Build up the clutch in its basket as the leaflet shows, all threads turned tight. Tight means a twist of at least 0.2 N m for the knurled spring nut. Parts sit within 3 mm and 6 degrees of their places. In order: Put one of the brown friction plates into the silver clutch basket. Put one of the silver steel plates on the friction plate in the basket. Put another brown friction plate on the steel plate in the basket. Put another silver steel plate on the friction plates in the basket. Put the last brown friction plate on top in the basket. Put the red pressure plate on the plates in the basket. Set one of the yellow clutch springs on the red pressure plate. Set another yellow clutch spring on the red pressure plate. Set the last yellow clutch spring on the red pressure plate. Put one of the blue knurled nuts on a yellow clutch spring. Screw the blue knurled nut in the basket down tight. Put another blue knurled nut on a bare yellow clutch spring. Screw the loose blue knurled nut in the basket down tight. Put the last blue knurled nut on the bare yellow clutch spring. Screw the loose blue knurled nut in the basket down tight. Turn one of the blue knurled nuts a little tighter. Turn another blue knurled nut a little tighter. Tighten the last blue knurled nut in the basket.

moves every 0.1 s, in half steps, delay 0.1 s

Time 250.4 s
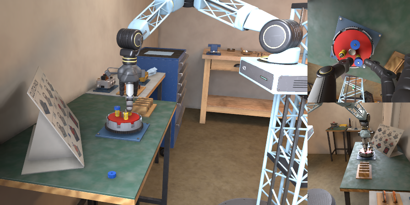C517 R475593549500600500472500596029t500473676i530624657m500525678r470623659e540474633

R500500500500416500500
R501500499501414501500
R500500500503414500500e498524509
R499500499501414499500
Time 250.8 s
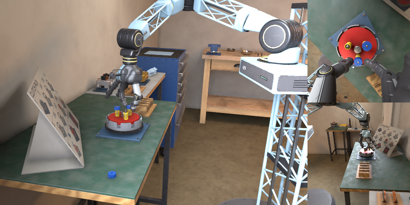C517 R475593549499600500422499562029t500473676i530624657m500525678r470622659e540479635

R499500499501414499500
R500500500500414500500
R500500500500414500500e501524511
R500500500500414500500
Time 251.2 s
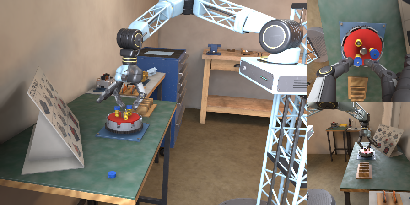C517 R475593549500600500400500505029t500473676i530624657m500525678r470622659e540483637

R501500499500430500500
R500500497500462500500
Rm500502501
Rm500503501
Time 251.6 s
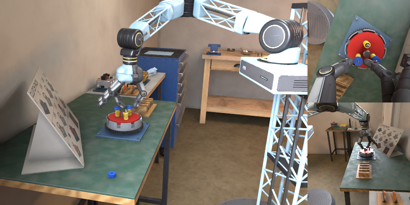C517 R475593549499600500404499473026t500473676i530624657m500522677r470622659e540485639

Rm500505502
R501502499501506499500t500504500m500500501r500502498
R501502499501516499500t500502499
R499502499500536500500t500506498i500497503m500493498r500500499
R497502500500562500500t500511496i500493506m500485494r500497502e498492496
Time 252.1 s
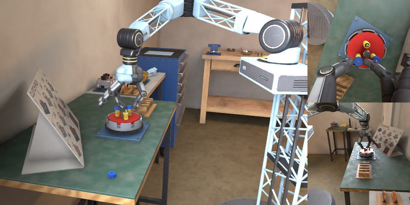C517 R475593549500600500402500480024t500474676i530624657m500522678r470621660e540484638

R499500501500578500500t500514495i500493506m500481492r500494505
R500500500500584500500t500514495i500492506m500483493r500494504
R500500500499586501500t500515495i500492506m500483494r500495503
R500500500499586501500i500492506r500496503
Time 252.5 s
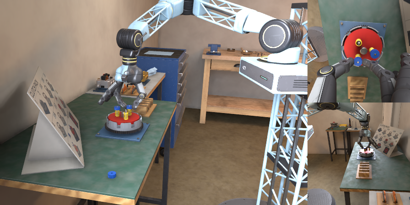C517 R475593549500600500406500534020t500476675i530616664m500519676r470611668e539481636

R500498500499586501500i500492505
R499500499500588500500t500514495i500492505r500502499e499480489
R499500499500590500500i500492505
R499500499499588501500i500492505m500482493
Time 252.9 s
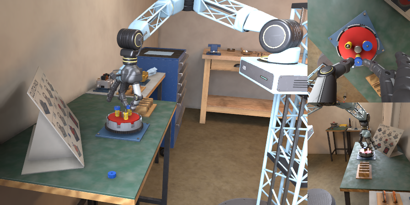C517 R475593550500600500444500583020t500476675i530606671m500519677r470608670e539476634

R500500500499588501500
R500500500499588501500e499478486
R500500500500590500500
R500500500500588500500
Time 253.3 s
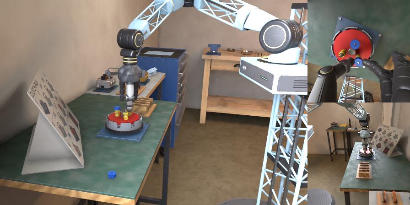C517 R475593549500600500504500600019t500476675i530600675m500519677r470608670e539471631

R500500500499588501500
R499500499499588501500
R499500499499588501500e500476482
R500500497500588500500
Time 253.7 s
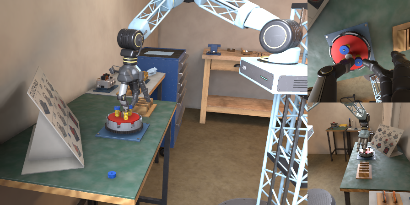C517 R475593549500600500563500578019t500477675i530599675m500519677r470608670e539465627

R500500500500588500500
R500500500500588500500
R500500497499590501500
R500500497499590501500
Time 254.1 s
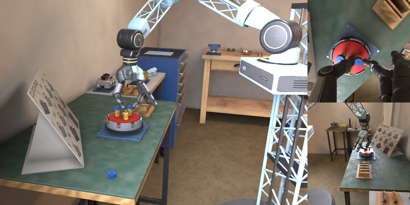C517 R475593549500600500597500526019t500477675i530599675m500520677r470608670e539459621

R500500497499590501500
R499500499500592500500e500472473
R500498500500592500500
R500500500500592500500
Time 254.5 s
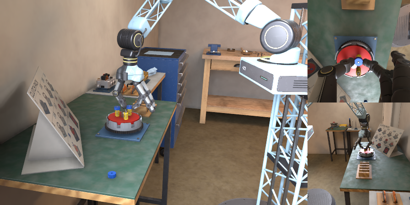C517 R475593549500600500592500461019t500477675i530599675m500520677r470608670e539452615

R500500500500594500500
R499498499500594500500t500510497i500499500m500485495r500499500
R499498499499572501500t500504499i500498501m500493498r500498501
R503500500500536500500t500505498m500492497r500498501
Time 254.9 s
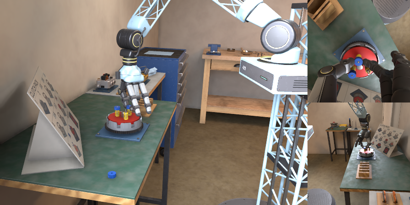C517 R475593549500600500550500413020t500477675i530598675m500520677r470607671e539446607

Rt500507498i500498501m500490497r500495503
Rt500510497i500499500m500488496r500496502
Rm500486495
R503500500500496500500t500505499m500494498r500501500
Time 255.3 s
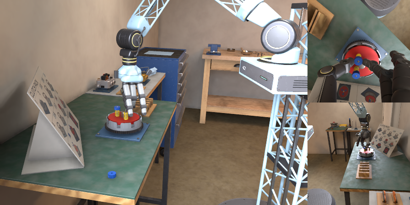C517 R475593549500600500541500409020t500476675i530596676m500519677r470603673e539446607

R503500500500492500500t500499500i500501500m500501500r500503498
R504500501500482500500
R506502500500470500500t500499500m500501500r500502499
R506502500500472500500t500499500m500501500r500504497
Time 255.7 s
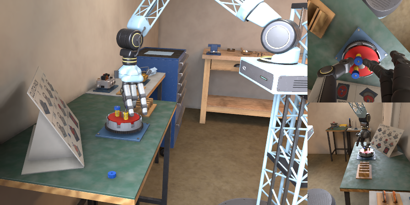C517 R475593549500600500549500413023t500474676i530598676m500521677r470601674e539447608

Rt500499500m500502500r500505497
Rt500498500m500502500r500505497
R499500499t500498499m500502500r500505497
Rt500499500i500506497m500501501r500506495
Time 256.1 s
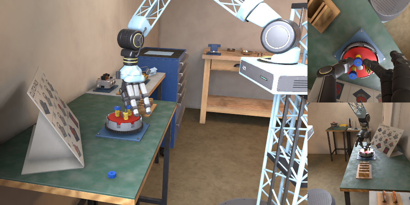C517 R476593549500600500557500418027t500472676i530598676m500523677r470605672e539447609

Ri500527481m500497501r500519485
R500500497r500518486
Rm500495500
Rm500494500
